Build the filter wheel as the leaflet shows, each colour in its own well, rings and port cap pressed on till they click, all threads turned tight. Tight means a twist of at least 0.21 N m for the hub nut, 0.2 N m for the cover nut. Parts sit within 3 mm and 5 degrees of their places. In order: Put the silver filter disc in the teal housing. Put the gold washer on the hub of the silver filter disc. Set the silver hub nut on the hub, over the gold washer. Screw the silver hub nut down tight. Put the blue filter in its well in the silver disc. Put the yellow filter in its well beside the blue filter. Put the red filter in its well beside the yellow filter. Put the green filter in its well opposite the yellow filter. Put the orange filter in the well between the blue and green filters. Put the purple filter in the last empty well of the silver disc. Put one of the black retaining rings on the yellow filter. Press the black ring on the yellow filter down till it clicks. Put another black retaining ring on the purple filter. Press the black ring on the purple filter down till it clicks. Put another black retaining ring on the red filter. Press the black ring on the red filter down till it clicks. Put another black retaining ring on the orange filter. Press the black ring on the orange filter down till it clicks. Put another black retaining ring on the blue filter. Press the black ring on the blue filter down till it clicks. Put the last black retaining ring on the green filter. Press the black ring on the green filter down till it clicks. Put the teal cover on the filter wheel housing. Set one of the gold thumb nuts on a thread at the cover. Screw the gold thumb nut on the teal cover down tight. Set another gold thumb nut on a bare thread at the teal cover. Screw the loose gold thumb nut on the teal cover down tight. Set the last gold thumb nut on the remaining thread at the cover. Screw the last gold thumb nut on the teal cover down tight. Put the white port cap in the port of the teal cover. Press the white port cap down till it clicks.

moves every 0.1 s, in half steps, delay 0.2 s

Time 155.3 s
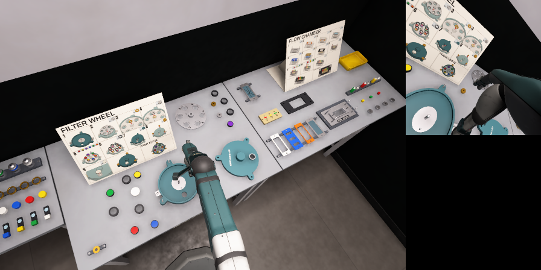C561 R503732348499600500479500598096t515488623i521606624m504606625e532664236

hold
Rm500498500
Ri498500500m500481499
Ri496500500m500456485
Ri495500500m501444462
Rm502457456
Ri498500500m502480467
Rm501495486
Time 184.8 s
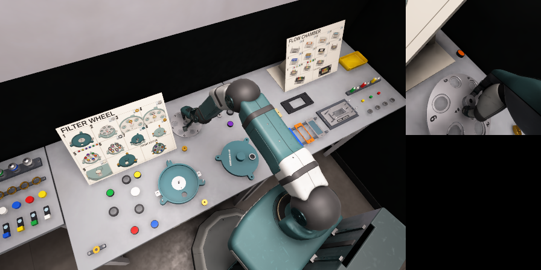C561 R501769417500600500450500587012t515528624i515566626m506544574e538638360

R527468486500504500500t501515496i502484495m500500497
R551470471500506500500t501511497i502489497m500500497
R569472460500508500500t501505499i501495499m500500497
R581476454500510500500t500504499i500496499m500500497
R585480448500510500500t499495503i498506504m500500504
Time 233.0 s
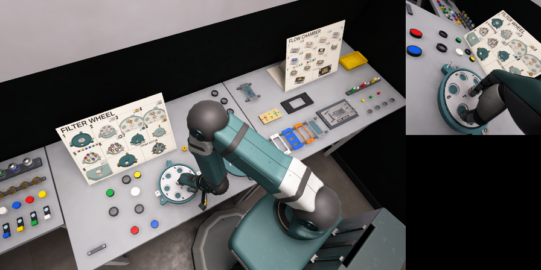C561 R501762328500600500414500551024t515519624i515572625m506543574e509624327

R496500536500508500500i500502500
R517500534500512500500
R521500529500510500500
R509500520i499497500
R486500507500498500500i499496500
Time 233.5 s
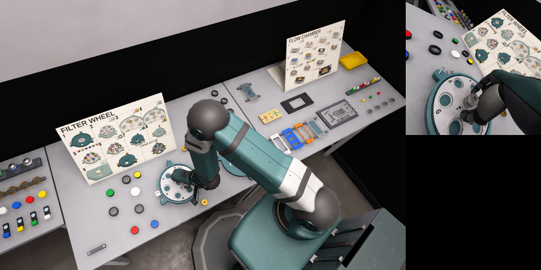C561 R497762336500600500417500556027t515519624i516578625m506543574e512623331

R474498499500496500500i500496500
Ri500499500
R496500501
R500500500i500501500
hold
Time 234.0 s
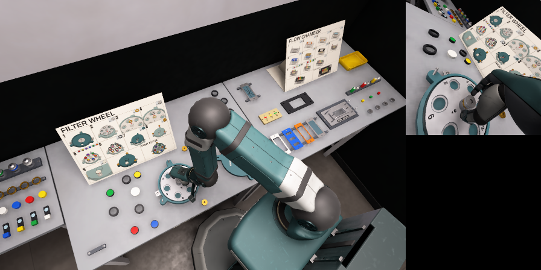C561 R494762337500600500416500554025t515519624i515574625m506543574e512622330

hold
hold
R500500500505490496500t500502500i500497500
R499500498512480493500t501507499i501493499m500500498
R499500496518470491500t500503500i500497500m499500500
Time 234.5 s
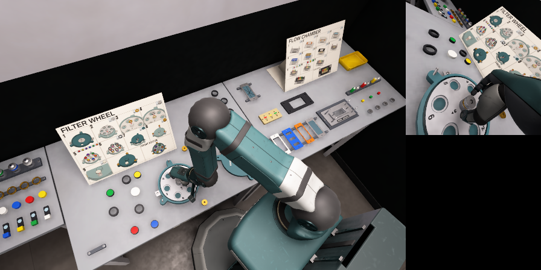C561 R494762337501600501415500552025t515519624i515574625m506543574e512622330

R498500494524464489500t500499500i500502500m500500501
R498500494526460490500
R500502494531458491500
R502502493534458494500
R504504492535458496500
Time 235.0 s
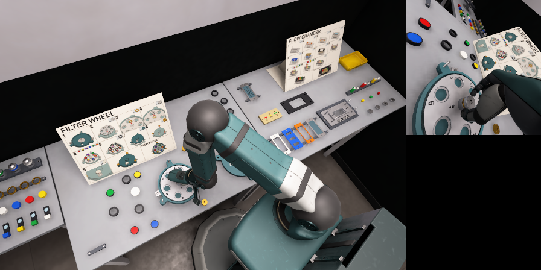C561 R494762337505597526402500520023t515520624i515574625m506543574e510623327

R504504492535462498500
R504504494534466500500
R502502495529474502500
R501502497520484503500t500504500i500496500
R502502499511492502500
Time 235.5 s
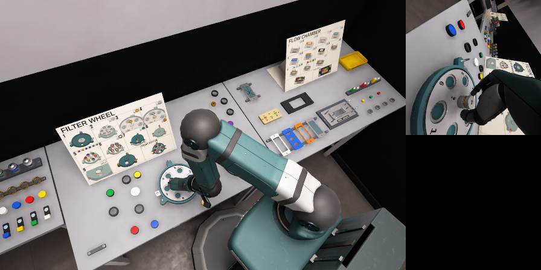C561 R494763336494585553401500488024t515520624i515574625m506543575e506631325

Rt500504500i500496500
Rt500503500i500496500
Rt500503500i500496500
Rt500503500i500496500
Rt500503500i500496500
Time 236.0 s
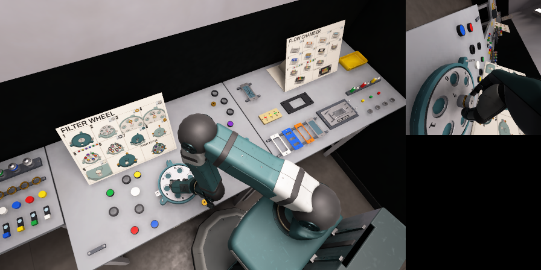C561 R494763336490581558402500482017t515524624i515569625m506543575e506633325

Rt500503500i500496500
Rt500503500i499500500
Rt500504499i500495498
Rt501516495i502482494m500500497
Rt503528490i505471489
R500498500498502501500t503531488i506469487m500500497
R499496503482516498500t503531487m500500497
R498496505464530496500m500500497
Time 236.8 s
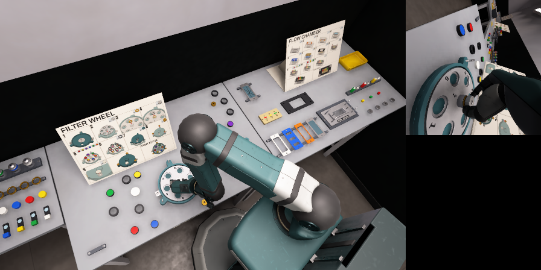C561 R494763336490581557401500483010t515529624i516563625m507544572e506633325

R498496507459538498500m500500497
R499496509462542501500t505532487m500500497
R499496509467540503500
R501496508470538505500m500500497
R501498508472538506500
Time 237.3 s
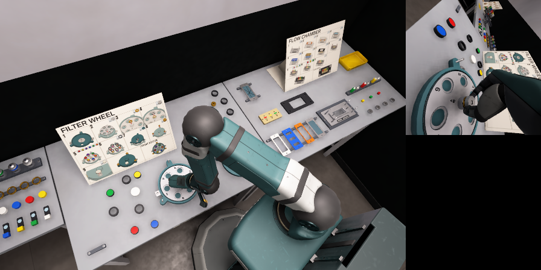C561 R494763336504595531401500513010t513529624i515563625m507544568e509624327

R503498509477536506500t508532487m500500497
R505498509479532507500
R505498509482532509500
R505498509484530510500m500501498
R506500506484526510500
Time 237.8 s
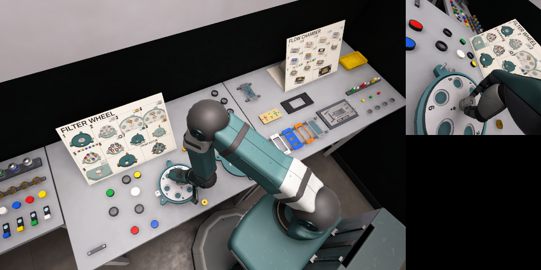C561 R494763337502600505412500547009t511529624i515563625m507544564e511622329

R506500506486524509500t510532487
R507500508488522509500
R506500506491518505500
R506500506493512505500t512532487
hold
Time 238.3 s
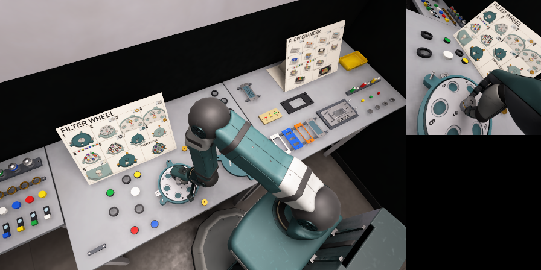C561 R494763337494600493424500565010t510529624i516564625m507545562e512623331

R506500504t510524491i503477491
R506500504500502500500t504509498i501492498
Rt500499500i501501500
Rt500497500i501503500
Rt500496500i500505500
